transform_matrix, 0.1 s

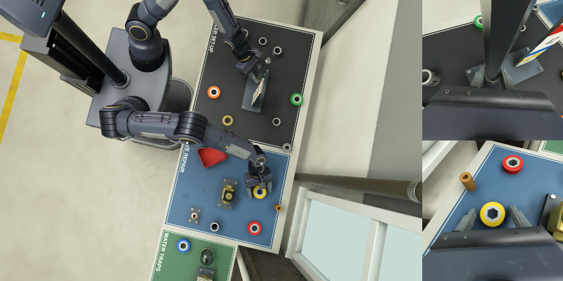R 684 -344 20, 34 -62 -71, -88 -48 0, 78. L 568 149 52, 63 -33 -70, -46 -89 -1, 35. Base. Camera 451 -285 1252, -2 9 -100, 97 23 0
right matrix: 0.344 -0.877 0.336 0.684 -0.620 -0.481 -0.620 -0.344 0.705 0.005 -0.709 0.020; gripper: 0.078
left matrix: 0.621 -0.464 0.632 0.568 -0.330 -0.886 -0.326 0.149 0.711 -0.006 -0.703 0.052; gripper: 0.035
base: 0.000 0.000 0.000

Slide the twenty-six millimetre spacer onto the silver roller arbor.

right matrix: 0.345 -0.876 0.336 0.684 -0.620 -0.482 -0.620 -0.344 0.705 0.005 -0.709 0.020; gripper: 0.051
left matrix: 0.623 -0.463 0.630 0.568 -0.330 -0.886 -0.325 0.150 0.709 -0.005 -0.705 0.052; gripper: 0.051
